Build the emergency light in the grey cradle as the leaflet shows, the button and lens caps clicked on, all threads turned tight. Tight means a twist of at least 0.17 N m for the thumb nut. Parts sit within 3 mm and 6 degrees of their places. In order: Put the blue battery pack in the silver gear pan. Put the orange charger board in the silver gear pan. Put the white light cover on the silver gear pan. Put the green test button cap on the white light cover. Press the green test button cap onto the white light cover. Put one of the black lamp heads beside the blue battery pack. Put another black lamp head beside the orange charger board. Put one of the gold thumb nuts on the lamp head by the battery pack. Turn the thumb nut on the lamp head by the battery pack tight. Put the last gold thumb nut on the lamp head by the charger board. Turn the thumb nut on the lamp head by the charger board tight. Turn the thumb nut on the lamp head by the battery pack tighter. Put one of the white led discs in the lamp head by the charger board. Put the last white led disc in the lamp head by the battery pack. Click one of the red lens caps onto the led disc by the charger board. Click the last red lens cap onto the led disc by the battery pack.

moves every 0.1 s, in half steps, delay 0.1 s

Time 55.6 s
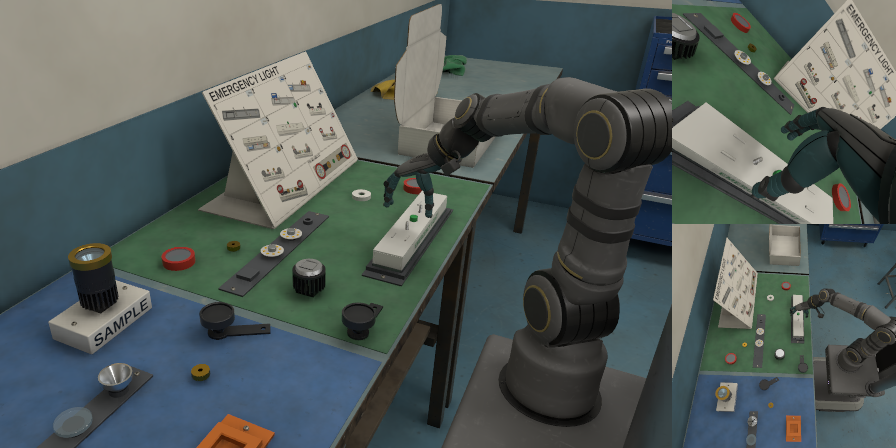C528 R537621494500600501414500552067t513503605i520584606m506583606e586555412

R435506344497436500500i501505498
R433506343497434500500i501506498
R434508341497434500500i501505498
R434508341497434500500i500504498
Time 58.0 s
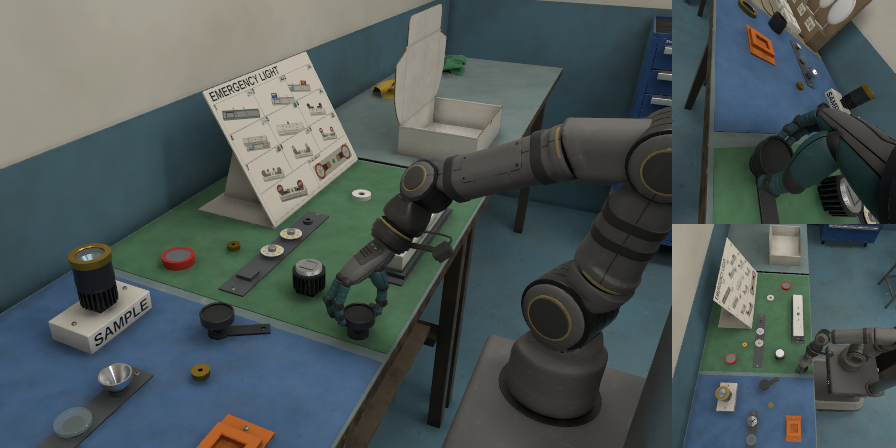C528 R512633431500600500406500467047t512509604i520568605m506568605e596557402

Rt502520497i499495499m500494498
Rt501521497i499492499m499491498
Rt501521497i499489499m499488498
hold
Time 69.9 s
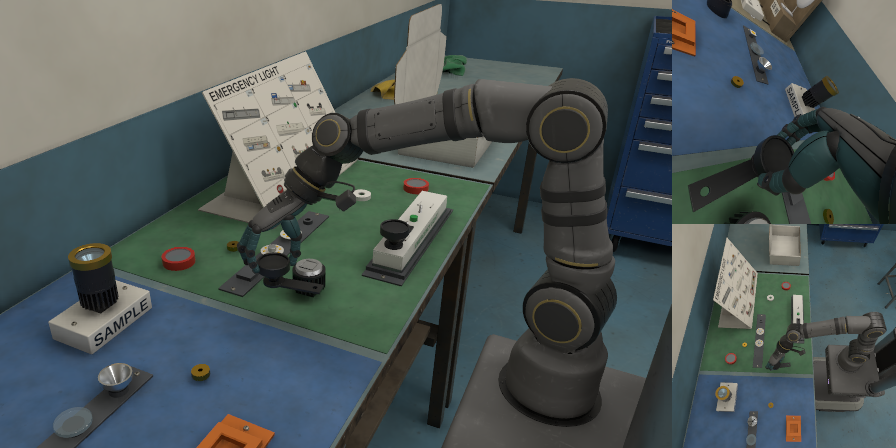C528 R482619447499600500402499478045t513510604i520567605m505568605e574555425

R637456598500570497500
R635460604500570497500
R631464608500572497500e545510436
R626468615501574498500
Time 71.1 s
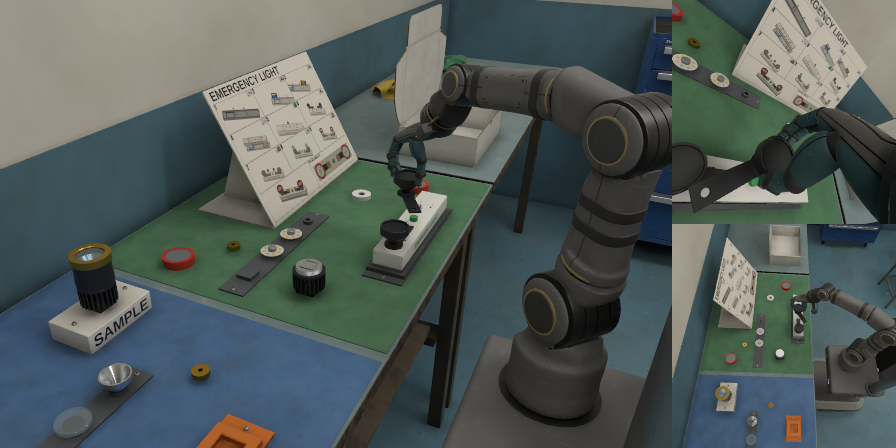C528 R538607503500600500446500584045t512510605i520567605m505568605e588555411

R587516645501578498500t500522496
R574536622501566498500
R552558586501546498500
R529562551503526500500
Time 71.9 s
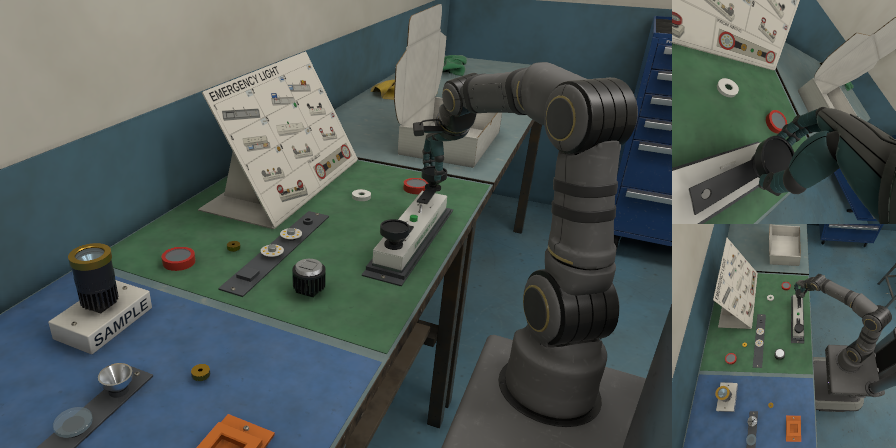C528 R554616529500600500491500600045t511510605i520567605m505568605e582555429

hold
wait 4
R497502500
hold
hold
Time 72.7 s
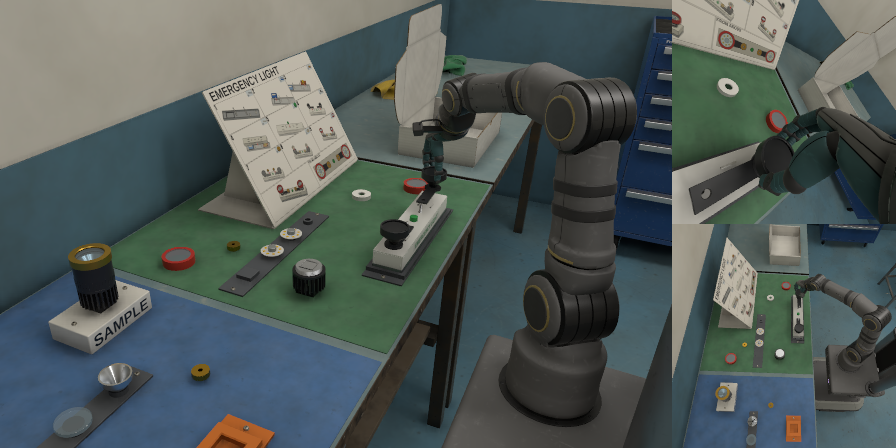C528 R554616529500600500491500600045t511510605i520567605m505568605e582555430

R500500500
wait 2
R499502502500502500500
R498506503503504500500
R496514502
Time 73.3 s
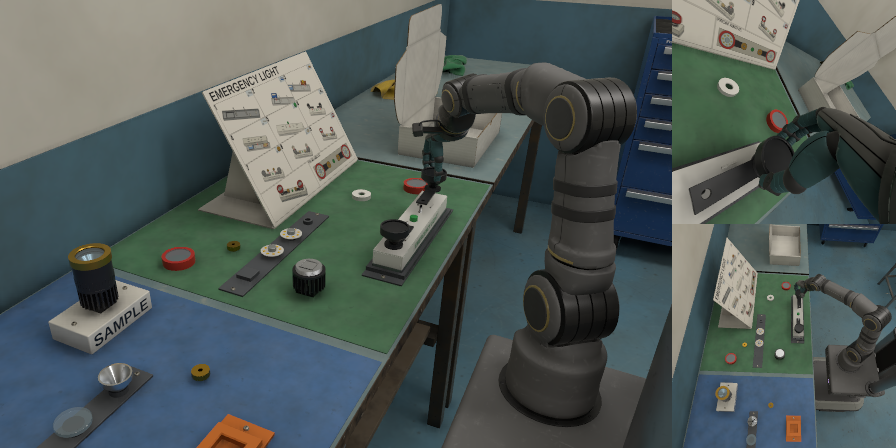C528 R554617529500600500491500600045t511510605i520567605m505568605e582555430

R497520500
R497524500500502500500
R500526500t502522496
R500522500
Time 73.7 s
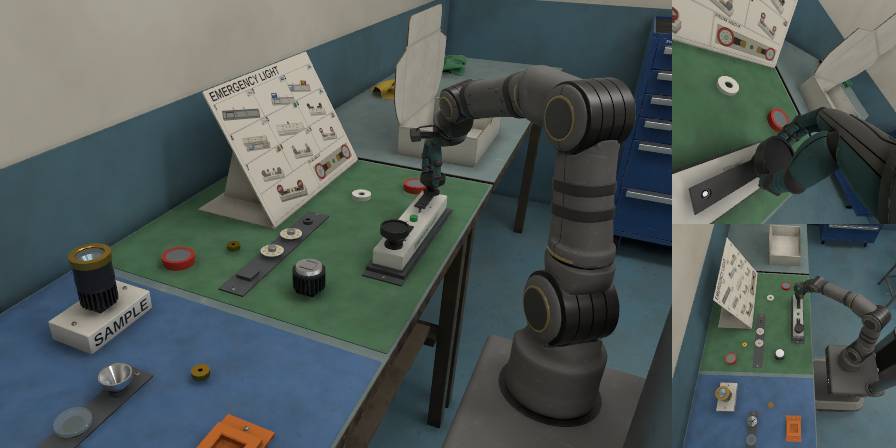C528 R553619529500600501493499600045t511510605i520567605m505568605e582555430

R500516500
hold
R499504502
R499502502
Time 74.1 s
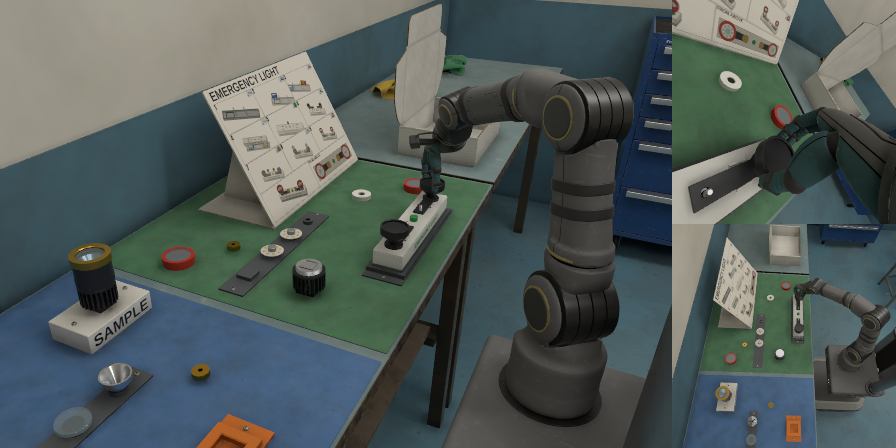C528 R553623529500600501494499600045t512510605i520567605m505568605e582556431

hold
hold
Rt501511499i500495500m500494499
R500498500t500499500i500499500m500499500
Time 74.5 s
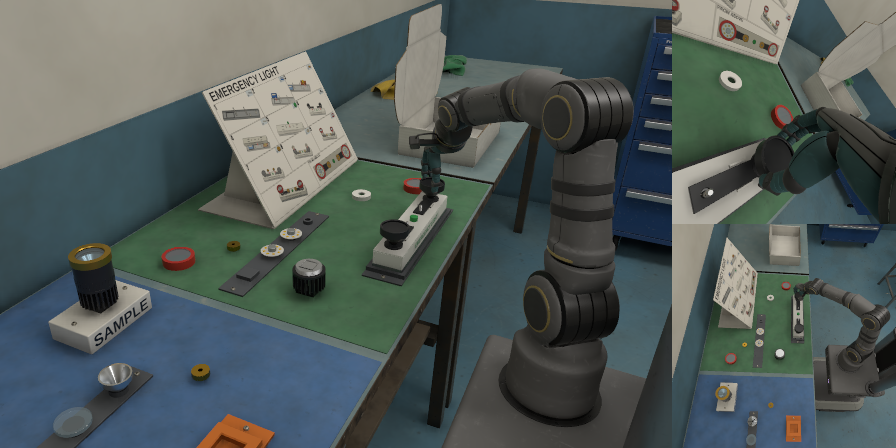C528 R553623529500600501494499600045t512510605i520567605m505568605e582556431

Ri500501500m500501500
Rt500499500i500502500m500502500
Rt500499500i500503500m500502500
Rt500498500i500503500m500503500
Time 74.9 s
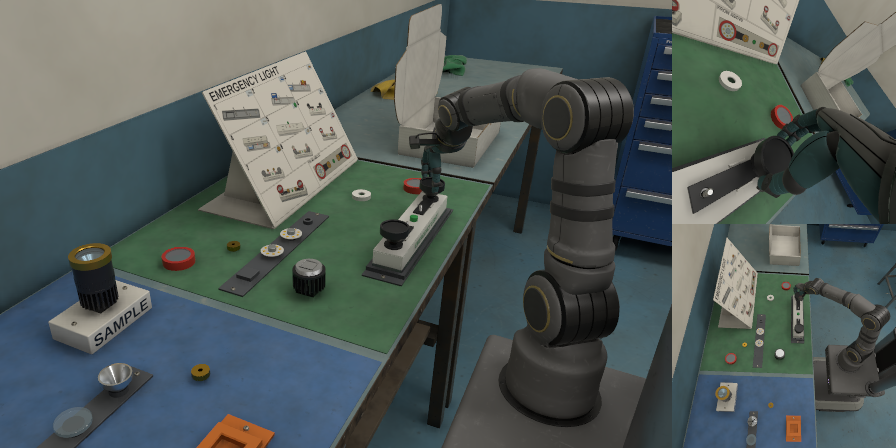C528 R553622529500600501494499600050t512508605i520569606m505570605e582556431

Rt500493500i500507500m500507500
Rm500506500
Rt501496500m500504500
R499492502m500501500
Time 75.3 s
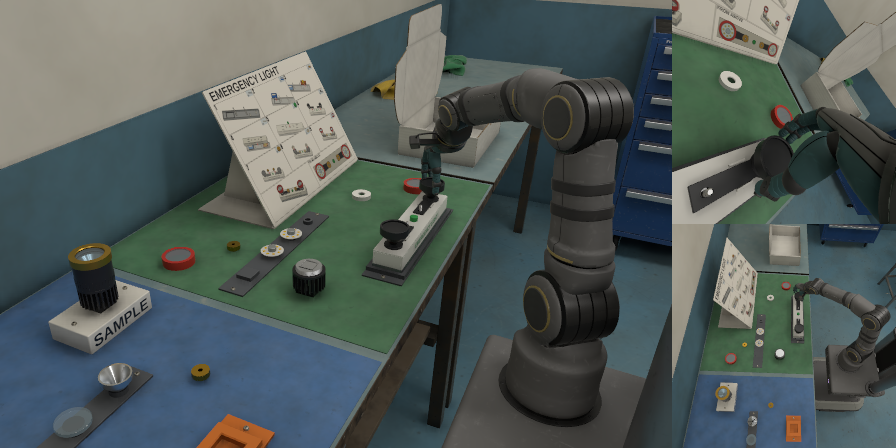C528 R553622529500600501494499600062t512502605i520576606m505577605e582556431

R499478502
R492454494500498500500
R482430478500494500500
R458430449500488500500t500505500i500496500m500494500
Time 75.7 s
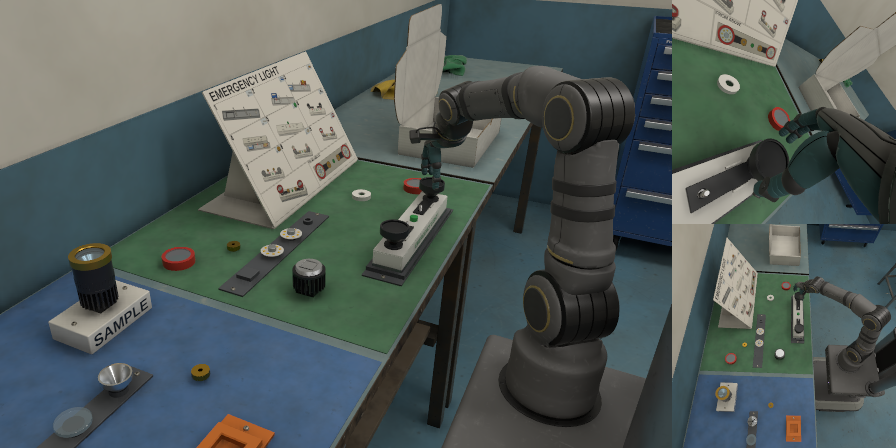C528 R553618529500600501493499600062t513502605i520577606m505577605e582555430

R432454418500480500500t500511500i500490500m500489500
R410486391500474500500t500511500i500489500m500488500
R399510377500470500500t500509500i500491500m500495500
R395520371498468499500t500503500m500496500
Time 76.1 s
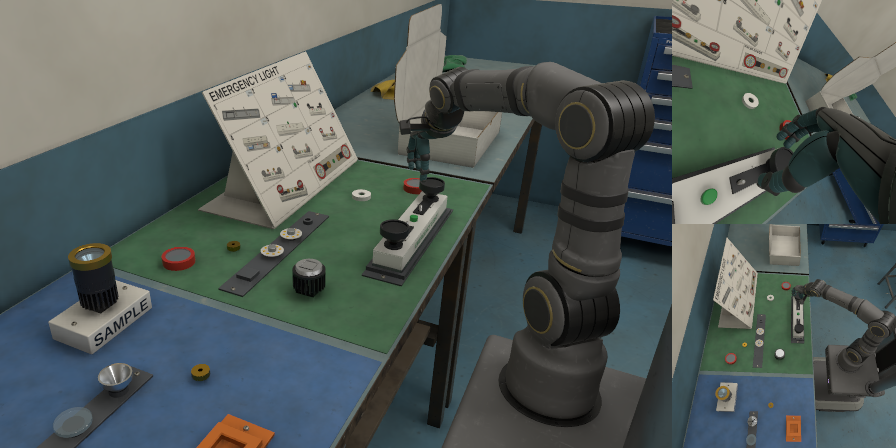C528 R543612516500600501483499598043t513511605i520567606m505566605e583554422

R395522371498468499500t500503500
R395522371497466500500t500503499i500497499m500496499e510504449
R395522371499468502500t500501500i500499500m500499500
R397522373499468502500
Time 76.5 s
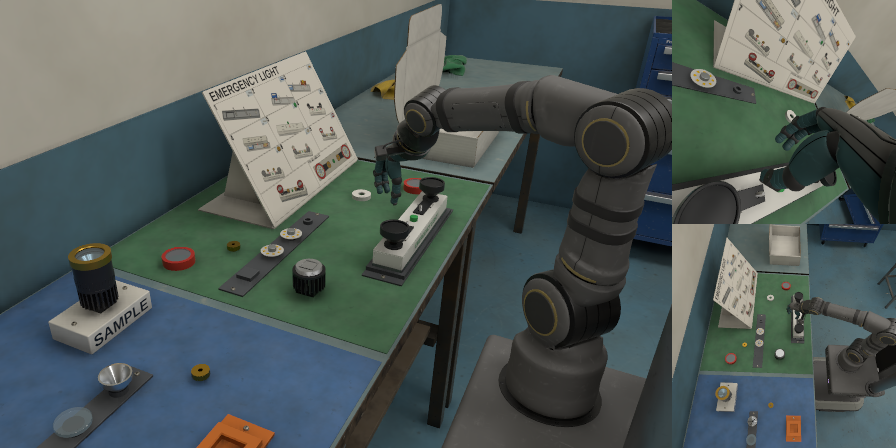C528 R526615495500600501465499594035t513515604i520563605m505563605e586555412

R395522371498468499500i500501500
R395522371498466499500
R395522371498466499500
R395524371499468502500
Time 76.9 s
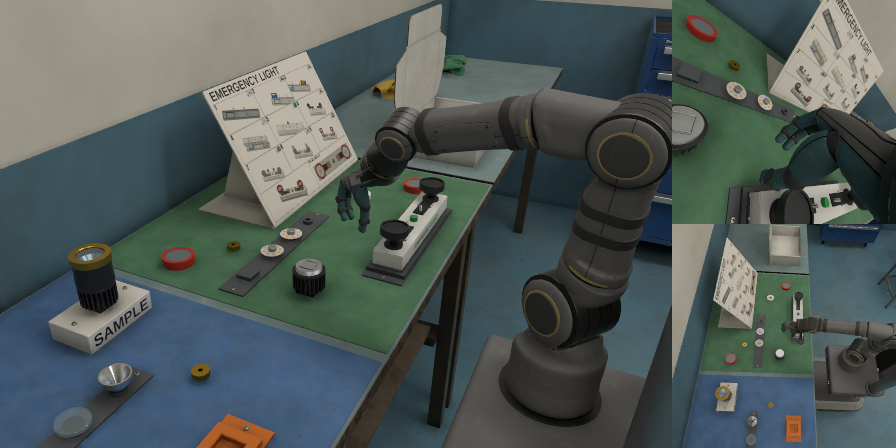C528 R510618475500600501449499586036t513515605i520563605m505563605e587555407

R394522373499468502500
R395522371499468502500
R395522371497466500500
R395522371497466500500
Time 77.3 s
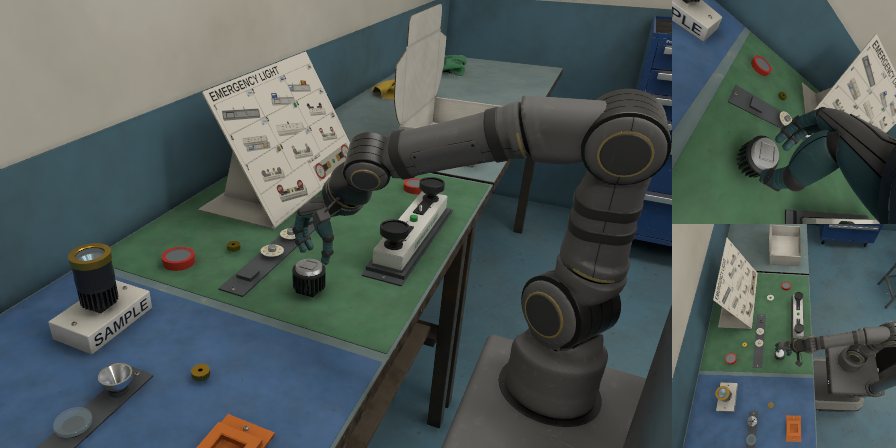C528 R491623452500600501433499575036t513514605i520563605m505563605e583555411

R395522371497468500500
R395522371499468502500
R394522373499468502500
R394520373499468502500
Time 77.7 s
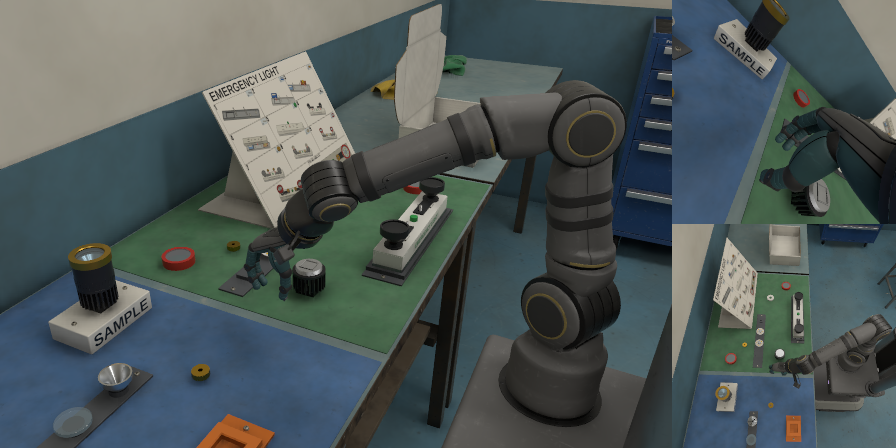C528 R477626433501600501423500563036t513515605i520563605m505563605e575555421

R394522373499468502500
R407526386499470502500
R425532408499476502500
R449530439500484500500e434538506
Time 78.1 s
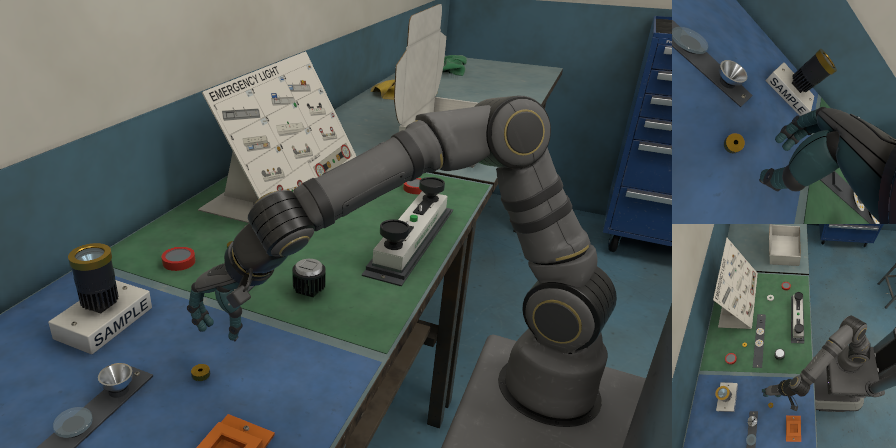C528 R461629414501600500413500549036t513515605i520563605m505563605e558562432

R472520468
hold
hold
R500500500
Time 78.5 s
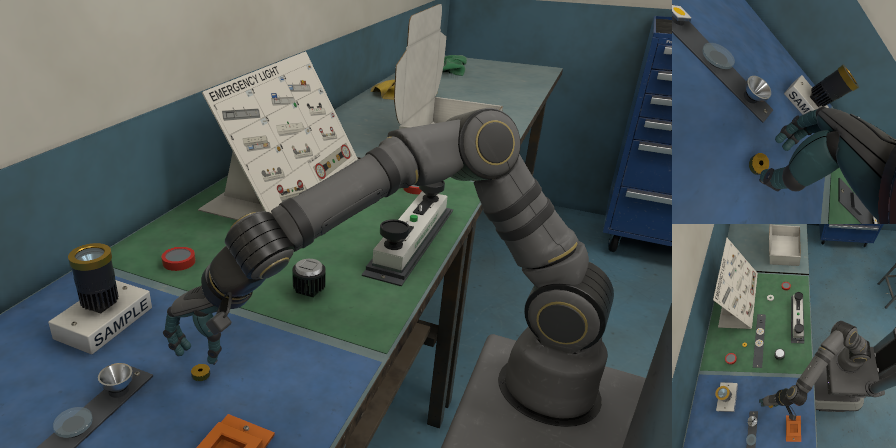C528 R456633408501600500411501545036t513515605i520563605m505563605e549567432

hold
R502502501
R504516498499498502500
R505530494
R505540494
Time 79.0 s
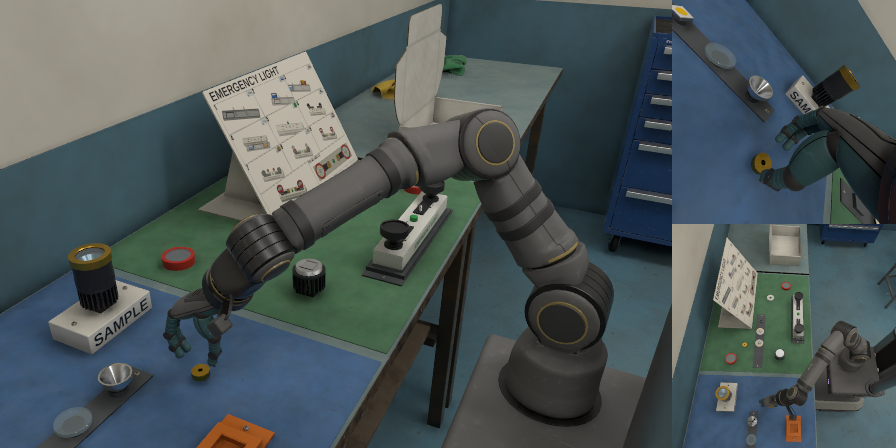C528 R456634407500600500410500544036t513515605i520563605m505563605e549567432

R504540495t500504500i500498500m500497500
R503530500t500509500i500492500m500491500
Rt500513500i500488500m500488500
Rt500509500i500491500m500492500
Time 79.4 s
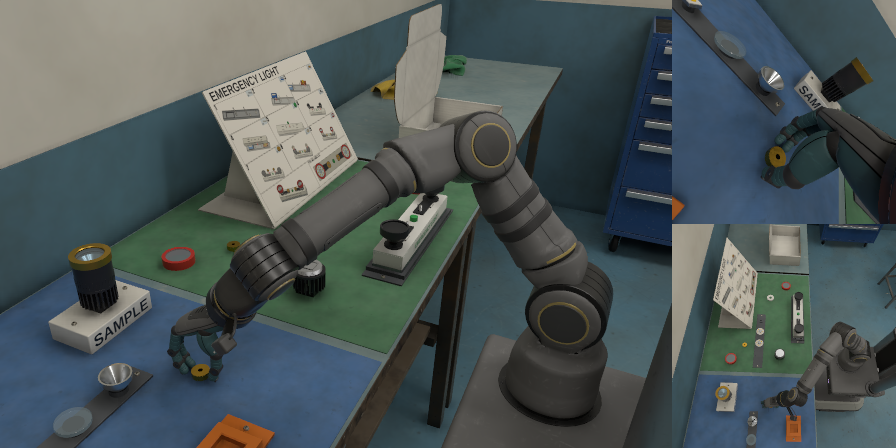C528 R457640406500600500410500544027t513520605i520559605m505558605e548567432

Rt500504499i500499500m500498499
R499498502t500509497i499500499m500497498
Ri499499499
hold
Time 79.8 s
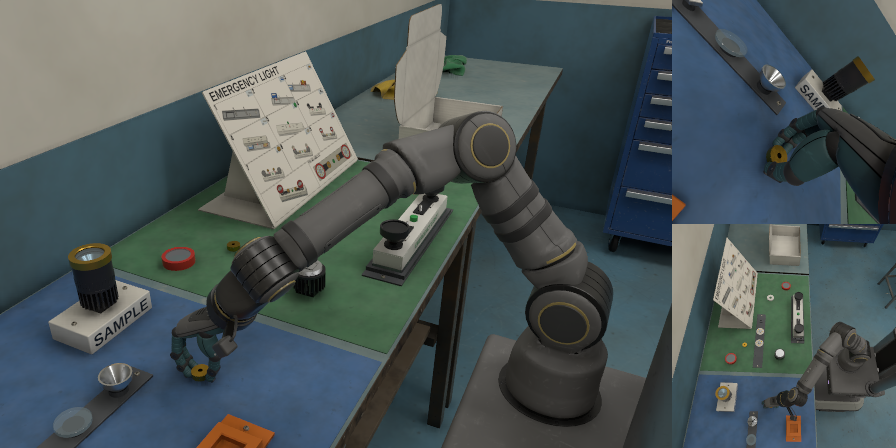C528 R457640406500600500410500544019t513524604i520556605m505556605e548567432

R502498501t500509498i499495499m500493498
Rt500508498
hold
R505484507502498501500
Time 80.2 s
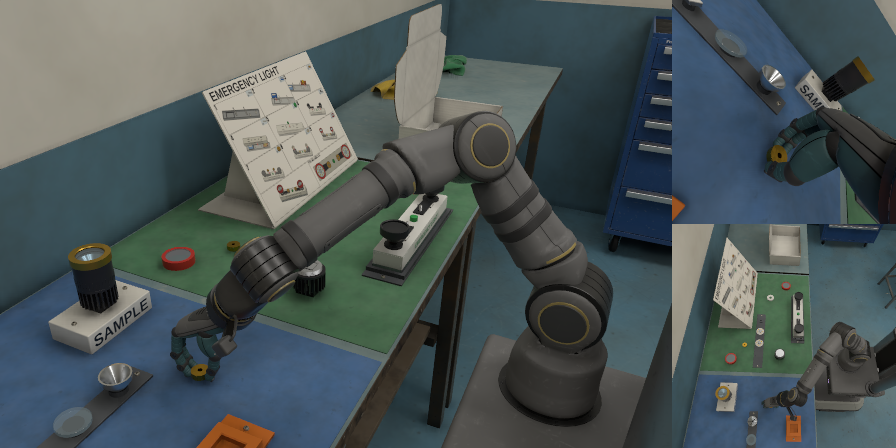C528 R457640406500600500410500544018t513524604i520555605m506555605e548567432

R515460517502496501500
R538444543500488500500
R566444575500478500500
R582458590498472499500e623448503
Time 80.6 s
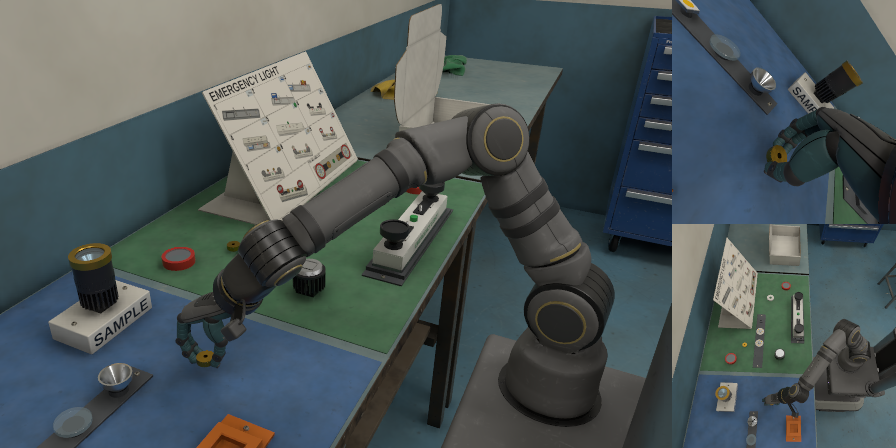C528 R460634410500600500409499541018t513524604i520555605m506555605e552565432

R580472586500474500500t500511497i500496499e614456481
R569482574500478500500t500512497i500495499e595466457
R560484565501480498500t501514496m499492497e575472427
R556488562500482497500e556480399
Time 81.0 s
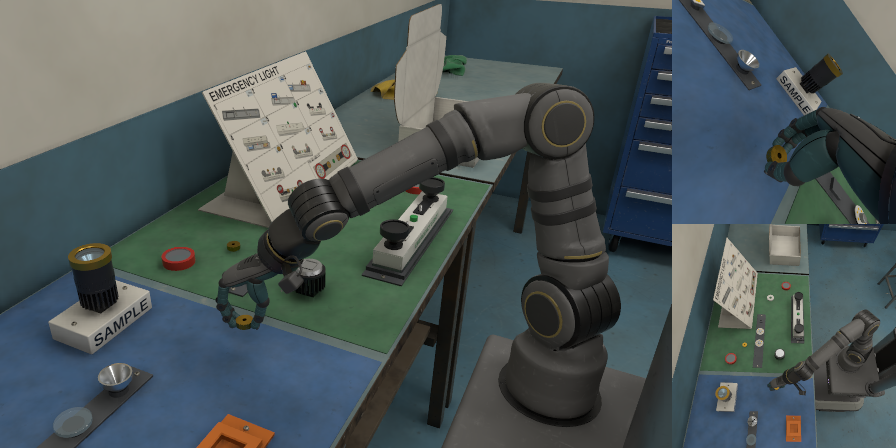C528 R472629423499600500404499527018t513524604i520554605m506555605e570557431

R553488562501482498500t501513496e543490394
R550488560500484500500t500511497m500493498
R548484558499482502500t500513496i499494498m500492497
R554480563499480502500
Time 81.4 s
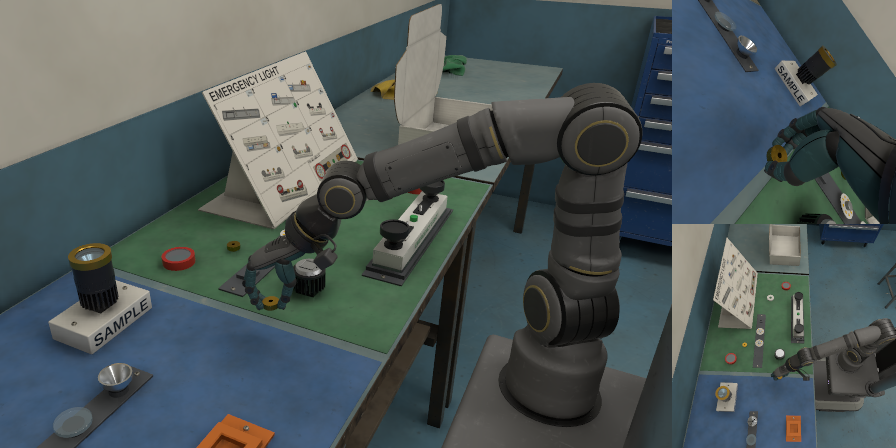C528 R481628432500600501402500518018t513525604i520555605m505555606e578555415

R572478580499474502500t500512497i499495499
R588474598500468500500t500508498i499497499m500494498
R601470610500464500500t500510497i499496499m500494497
R608470618500462500500t501511497m500493497
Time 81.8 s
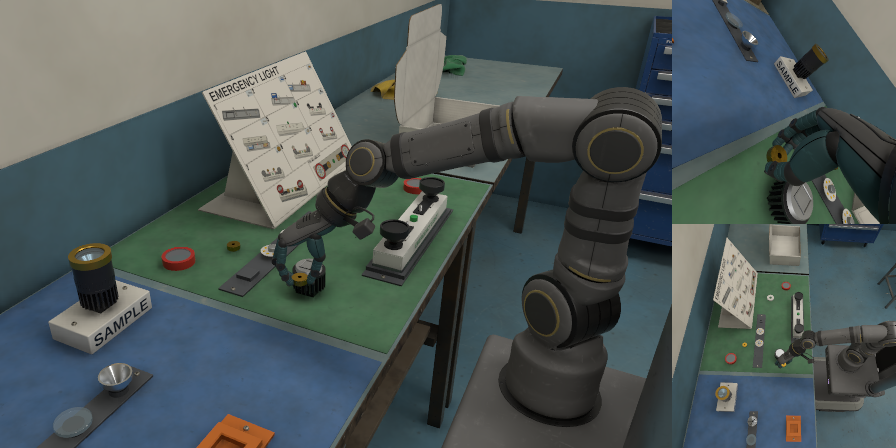C528 R492625445500600500400500505018t513524604i520555605m505555606e583555411

R610470619500462500500t501513496i499495498
R610470622500462500500
R611472624500462500500
R611472624501462498500
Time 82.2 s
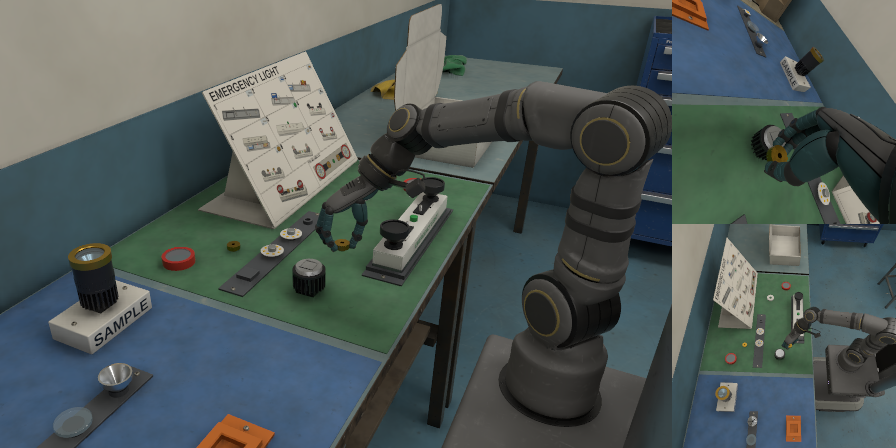C528 R509620464499600500401499484018t513524604i520554605m505555605e585554413

R611472624501464498500m500492497
R613476622500464497500
R610486619500464497500
R600506609500466497500
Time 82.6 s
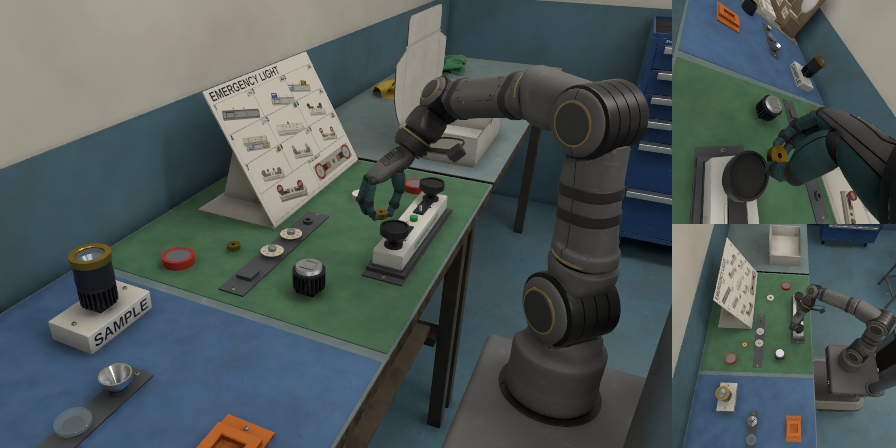C528 R526615483499600500406499465018t513524604i520554605m505555605e583554424

R574534581501474498500
R547552550
R523546523i499495499m500493497
Rt500509498i500497500m500494498
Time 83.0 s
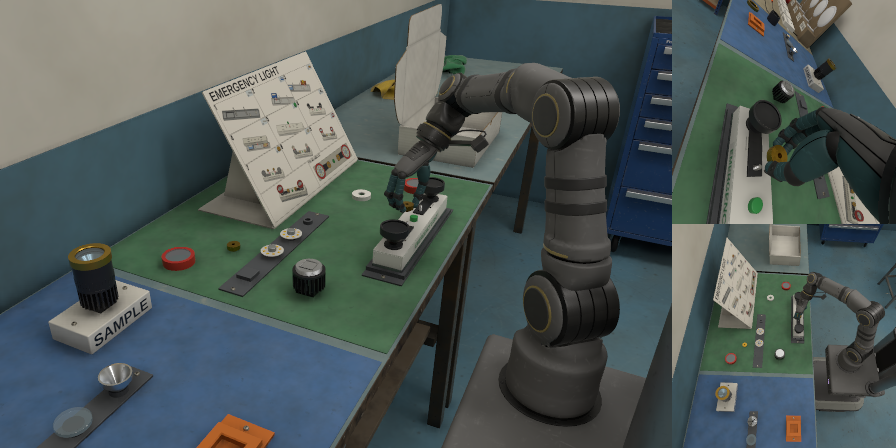C528 R538620496499600500412499452018t513524604i520554605m505555605e580557437

hold
hold
hold
R496506499500500497500
R496512499
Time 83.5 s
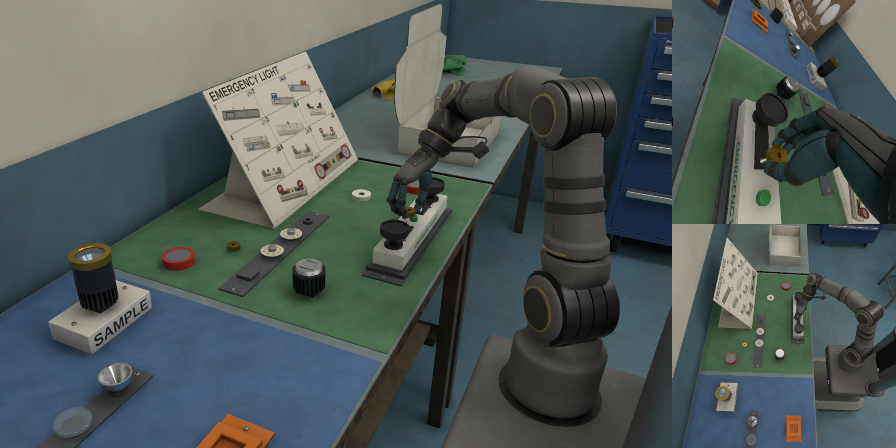C528 R538622496499600500412499452018t513524605i520555605m505555605e580557438

R496520499
R497522500
R497518500
hold
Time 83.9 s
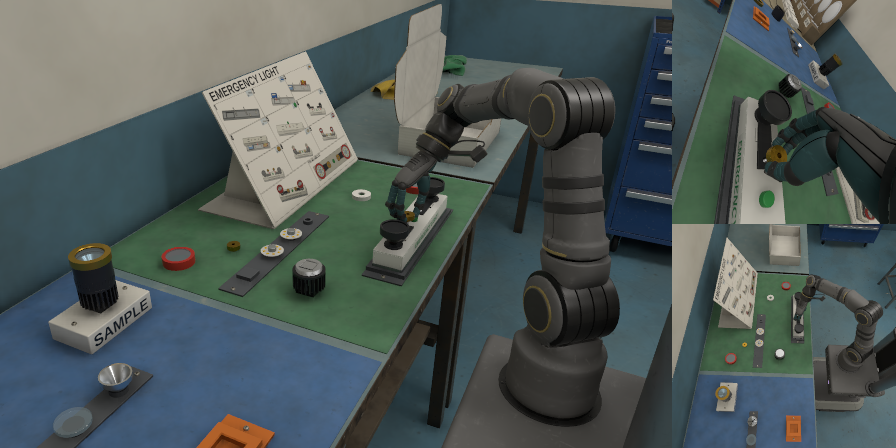C528 R538625496500600500412500452018t513524605i520555605m505555605e580557439

hold
hold
hold
R500504500
R500508500500508500500
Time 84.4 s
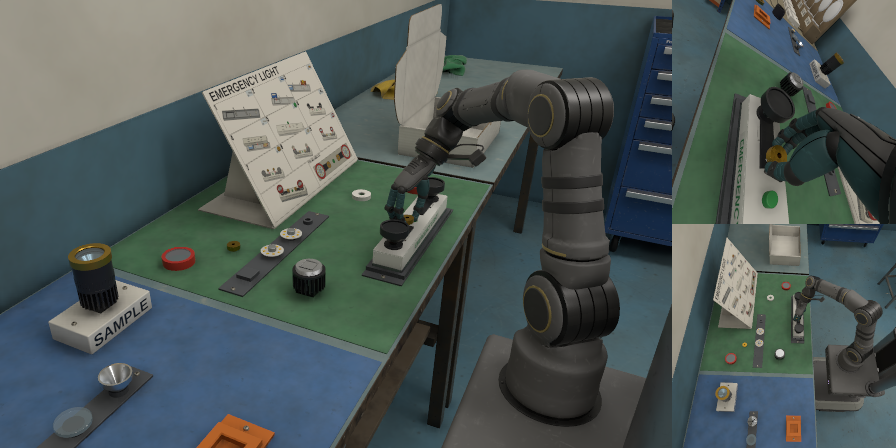C528 R538626496500600500412500452018t513524605i520555605m505555605e580558439

R500508500500546500500
R500506500500592500500
R498502499500630500500
R498500499500646500500
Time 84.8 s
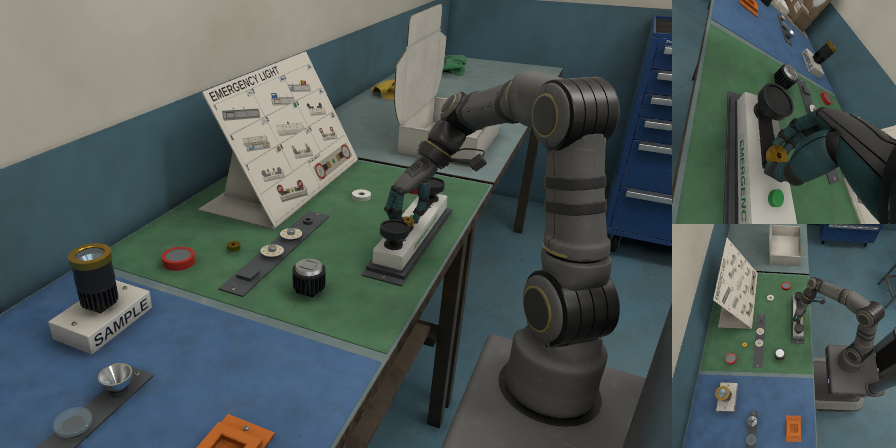C528 R538627496501600500405501469018t513524605i520554605m505555605e581556435

R500500500500652500500e519492375
R500500500500652500500t501512497i499496499
R500502500502648501500t502513496m500493497
R500500500503642500500t502513496i499495498
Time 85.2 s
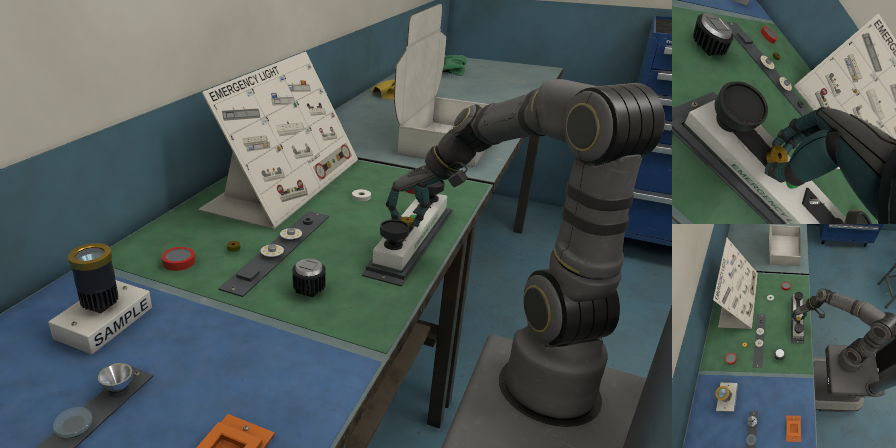C528 R538627496501600499412501548018t512524605i520554605m505555605e585554416

R497498500503638500500m500491497e428522417
R497498500503636500500i499494498
R498498503503640500500e363546441
R498500503501646498500
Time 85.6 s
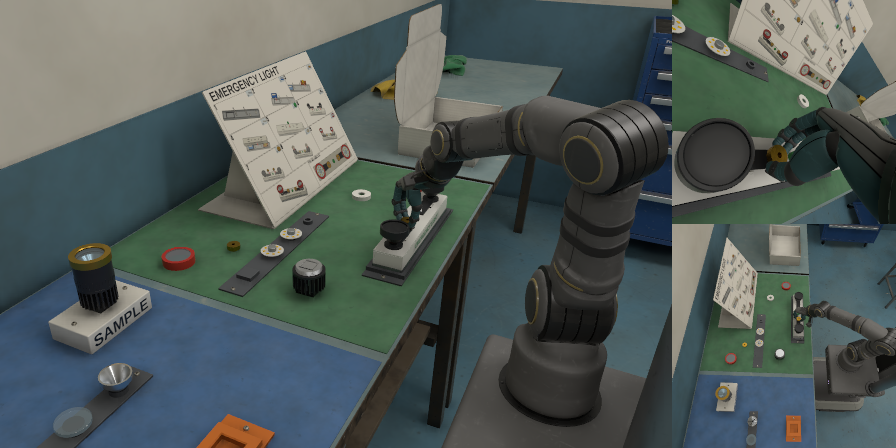C528 R537627495500600499470501595018t512525604i521555605m506556606e577557403

R499502504501652498500e332576487
R500502503501654498500
Rt501506498i499497499m500496498
R503502502500516500500t500501500i500501500m500501500
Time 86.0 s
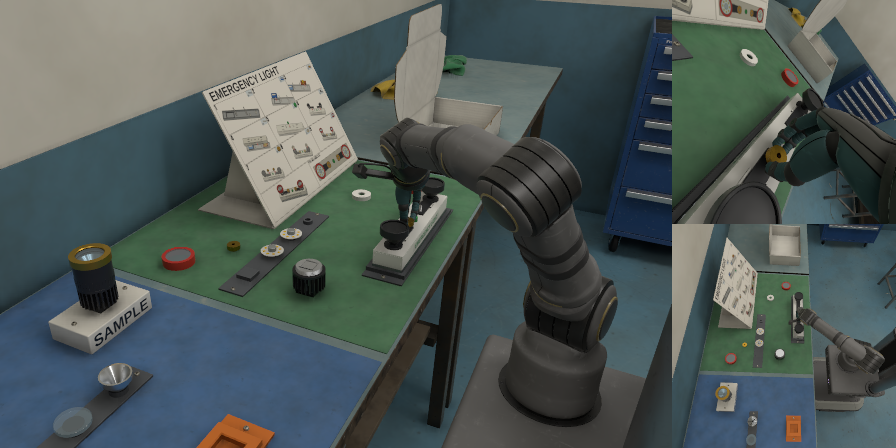C528 R537627496500600500547500588018t512525604i521554605m506555606e552567398

R503498502499428502500t500499500
R503498502499372502500t500499500i500502500m500502500
R502500501500354500500t500499500i500503500m500503500
R499504502501350498500t500498500i500503500m500503500e659436534
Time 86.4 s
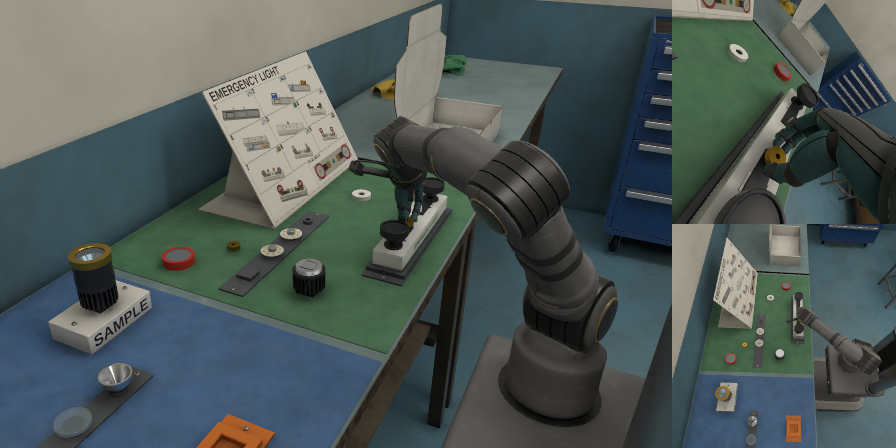C528 R537626496499600500538500593022t513522605i521556605m506557606e556565398

R499508502500354497500t500494500i500505500m500505500
R500508503500360497500
R503508502501362498500t500496500
R502504504500358500500t500499500
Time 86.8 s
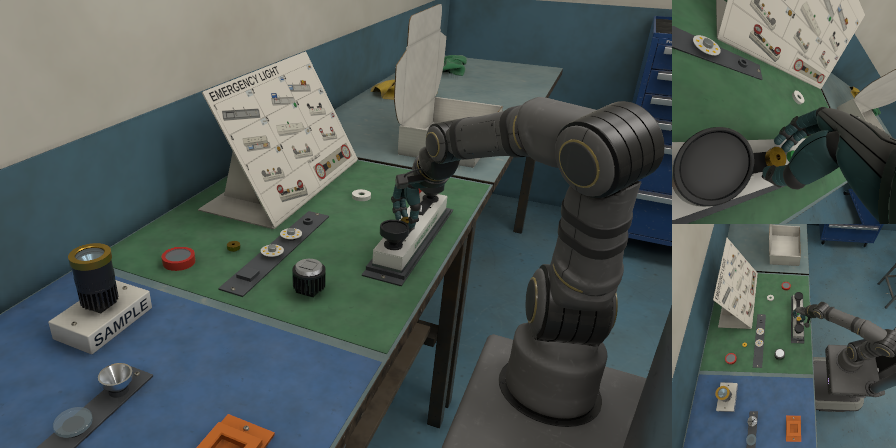C528 R537627496500600499460501592031t512518605i521560605m506561606e580556405

R500502503502352501500
R499498504502348501500
R498498503503346502500t500505500i499498501m500496500
R498498503502346504500t500510500i499492501m500490500
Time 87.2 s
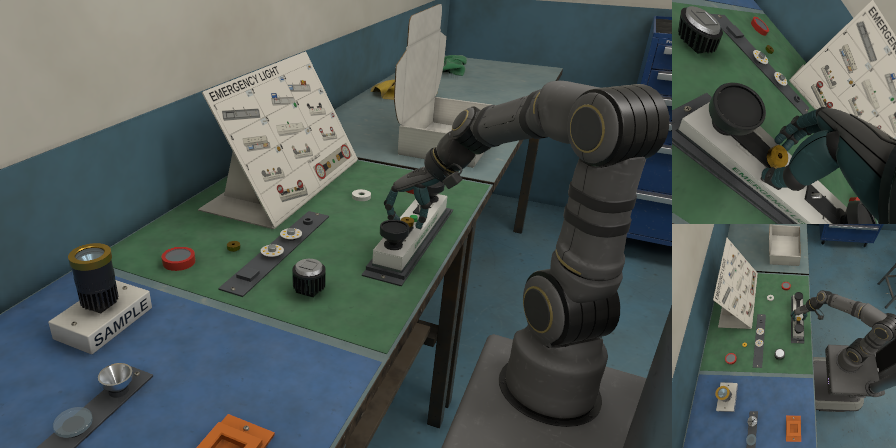C528 R537628496501600499407502537033t512516605i521561605m506562606e585554420

R499500502500356503500t500505500i500495501m500495500
R502500501499396502500t501506499i500497499m499498499
Rt501510497i500498498m499498498
Rt501513496i499496498m499496498
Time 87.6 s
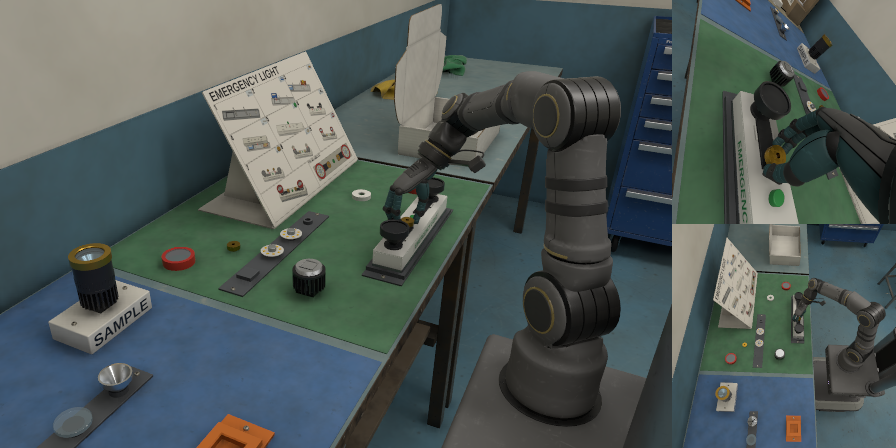C528 R537627496500600500408500461022t513522605i520556606m506556605e580557437

hold
Rt500512497i499494499m500495499
hold
R497498498500532500500
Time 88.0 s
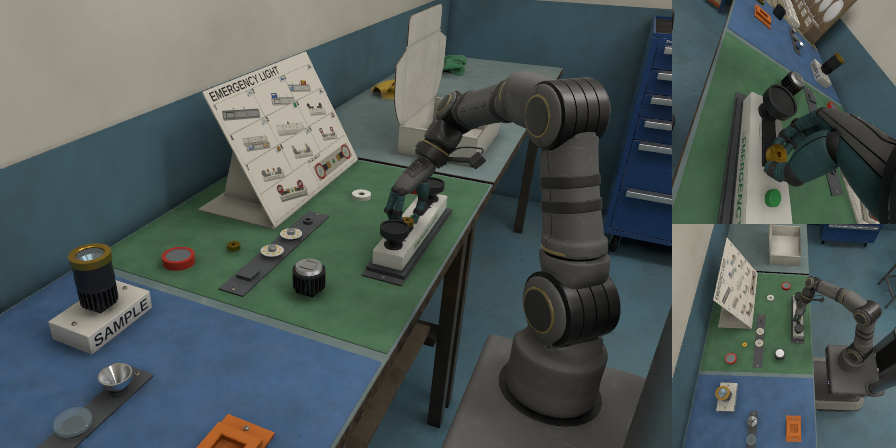C528 R538627496500600500412500452018t514524604i520556605m505554604e579558440

R497500498500580500500
R497500498501626498500
R498500499501652498500t501513496i500496499
R498500499500658500500e532490370
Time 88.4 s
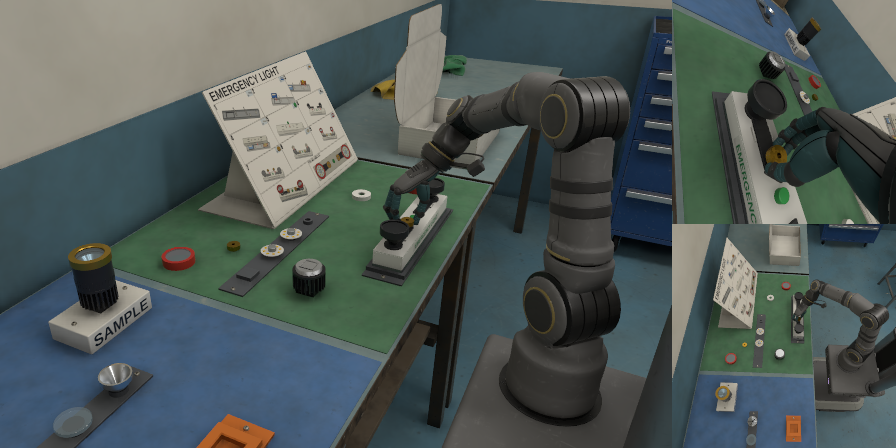C528 R537627496501600500400501491018t512523604i520554605m505554604e581556432

R500498500502658501500
R500498500502652501500e491508389
R499498502504644501500
R499498502504638501500
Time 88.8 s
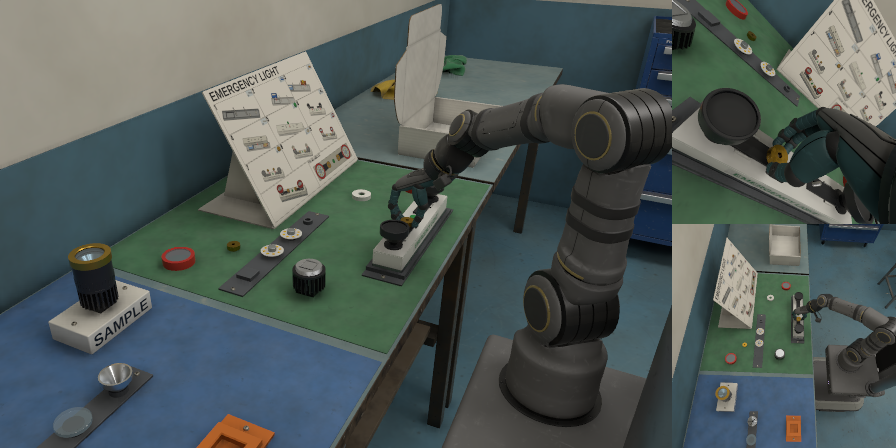C528 R538627495501600498428502569018t511525604i520555605m505555605e585555413

R499498502504640501500t504511497m500494498e394530424
R499498502503648500500
R499498502501656498500e332564454
R500500503501662498500
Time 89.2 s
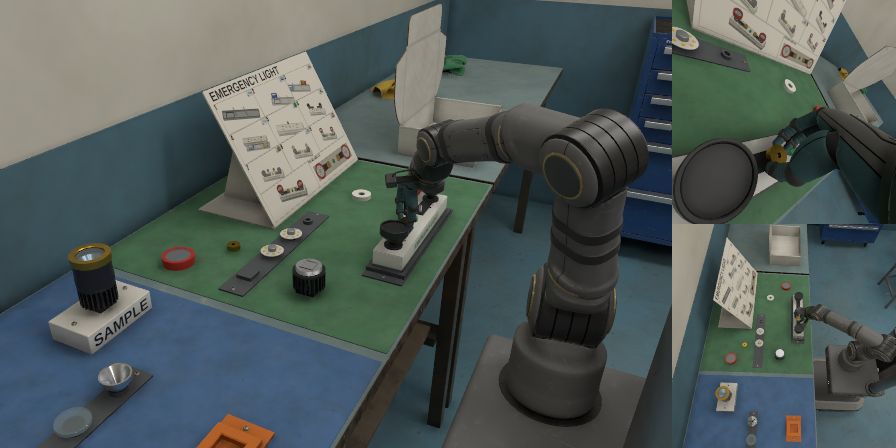C528 R537627495499600499495501600018t512525604i520555605m505556605e573558400

R500502503502666497500
R500504503502660497500t502509497m500494497
R502504501500584497500t501504499i499498499m500498499
R502502501498486499500t499500500i500501500m500501500
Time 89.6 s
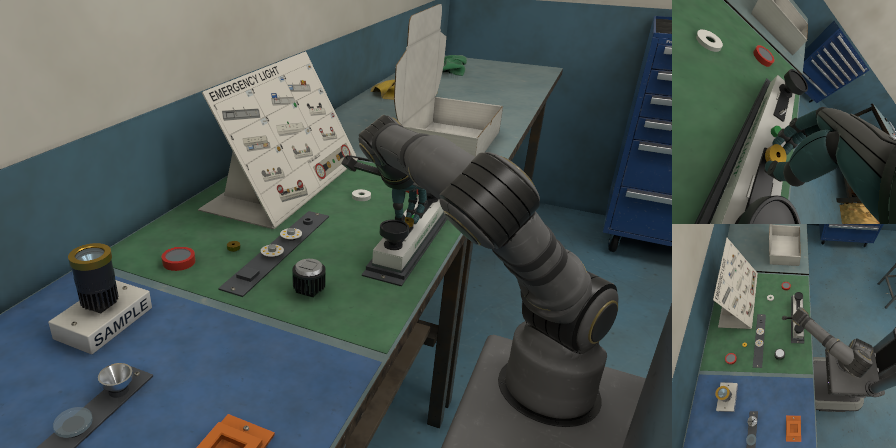C528 R537627496500600500574500567018t513525604i521556605m505555605e546571400

R502498501500400500500t500499500i500502500m500502500
R502498501500356500500t500499500i500502500m500502500e641422466
R502500501500342500500t500498500i500503500m500503500
R500504500500342500500t499496500i500505500m500505500
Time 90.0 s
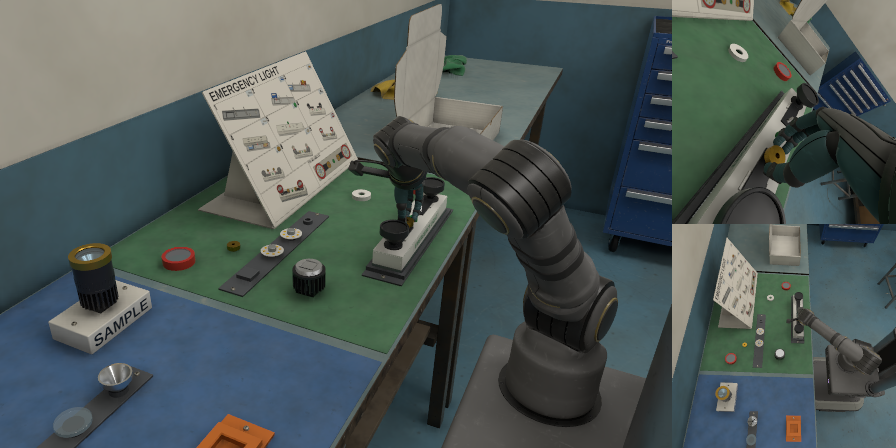C528 R537626496500600500526500596023t513522604i520558605m505558605e560563398

R499508502500348500500t499495500
R499510502501358498500
R500508503501364498500t500497500
R502504504501364498500
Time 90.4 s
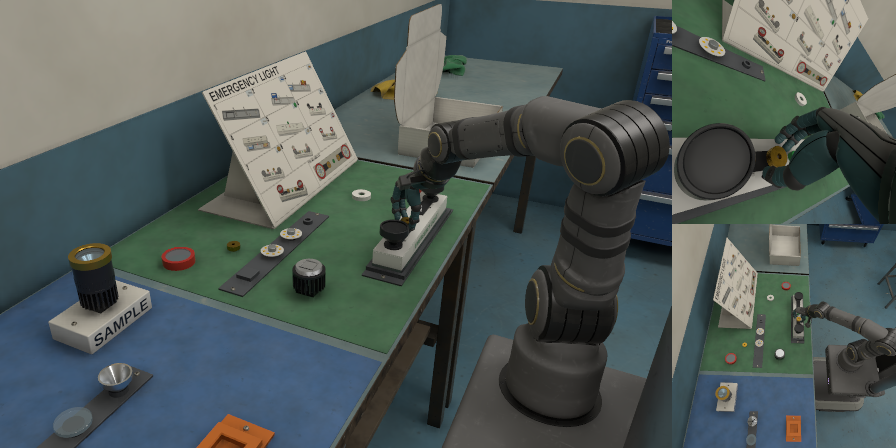C528 R537627495500600499457501590031t513518604i520562605m505562605e579556404

R500502503500360500500
R499498504502352501500
R499498504503344502500t500502500i500498500m500498500
R499498504502338504500t500508500i500493500m500492500
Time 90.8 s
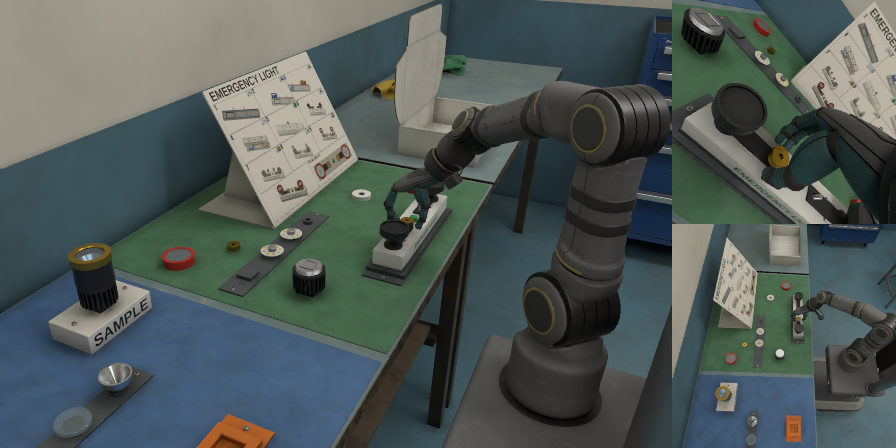C528 R537628495501600498407502535033t513517604i520562605m505562605e586554418

R499498502500340503500t500511500i500488500m500488500e463524628
R500500500500380503500t500503500i499499500m500499500
R500500500499430502500t500506498i499500499m500501499
Rt500511497i499500499m500500498
